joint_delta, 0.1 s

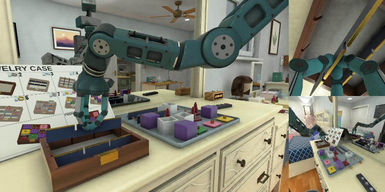R joints -56 39 63 -33 -73 -121, 450 445 84, 6 11 -99, -100 -1 -6, 1, tips 0 -13 152, 6 3 151, -6 3 150. Torso joints 845. Base. Camera -12 586 238, 79 -59 -15, -60 -80 -2

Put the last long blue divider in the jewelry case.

R500500490496505510502t500517491i482490487m516491489 B500500500
